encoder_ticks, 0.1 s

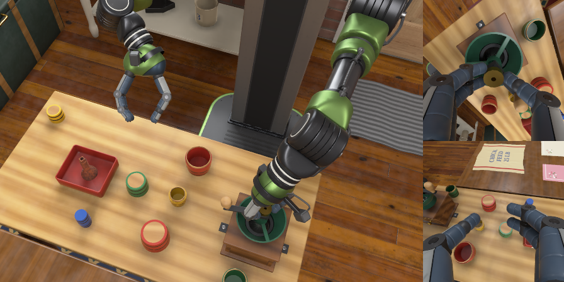R joints 21 -15 105 64 -83 28, 503 -206 265, 79 21 -57, 26 -97 0, 38, tips 0 -28 145, 12 27 146, -12 27 147. L joints -9 13 81 21 -59 147, 598 108 206, -1 0 -100, 80 -60 -1, 22, tips 0 22 146, 12 -18 147, -12 -18 147. Torso joints 840. Base. Camera 927 78 990, -49 -14 -86, -32 95 3
2286,1876,3247,2772,1107,2367,38,0,-28,145,12,27,146,-12,27,147,1950,2198,2965,2286,1373,3715,22,0,22,146,12,-18,147,-12,-18,147,840,0,0,2048

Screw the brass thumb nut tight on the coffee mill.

2285,1877,3247,2772,1108,2367,38,0,-28,145,12,28,146,-12,27,146,1961,2204,2956,2346,1343,3605,4,0,14,143,12,-11,145,-12,-11,145,840,0,0,2048
